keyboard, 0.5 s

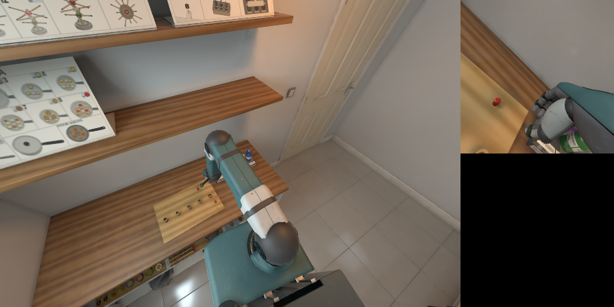R -158 945 563, 1 100 0, -49 1 87, 27, tips 15 26 124, 21 68 125, 4 68 125. Base. Camera 1059, 0 76 65, 100 0 0

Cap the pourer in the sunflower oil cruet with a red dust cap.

> a73 f47 s20 q7
